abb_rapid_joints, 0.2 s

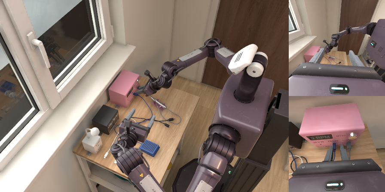R joints 69 48 -84 107 -46 -51 -56, 600 -152 82, 72 0 -70, 0 -100 0, 22. L joints 11 69 16 117 -62 55 -119, 408 192 375, 5 -99 -16, -100 -5 -2, 82. Torso joints 651. Base. Camera 107 792 1309, 28 -57 -77, -90 -43 -1
T_ROB_R: MoveAbsJ [68.7,48.0,-83.6,106.7,-46.2,-50.6,-55.6], vmax, fine, tool0;
T_ROB_R: g_MoveTo 21.6;
T_ROB_L: MoveAbsJ [10.8,68.6,16.0,116.7,-61.7,55.1,-119.2], vmax, fine, tool0;
T_ROB_L: g_MoveTo 81.6;
Set_torso [651.3];
Set_base [0.0,0.0,0.0];

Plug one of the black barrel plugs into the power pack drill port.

T_ROB_R: MoveAbsJ [69.2,55.0,-83.2,113.4,-45.7,-49.4,-56.6], vmax, fine, tool0;
T_ROB_L: MoveAbsJ [24.6,71.2,-4.0,114.6,-59.7,56.8,-123.6], vmax, fine, tool0;
T_ROB_L: g_MoveTo 42.6;
Set_base [-0.1,0.0,0.0];
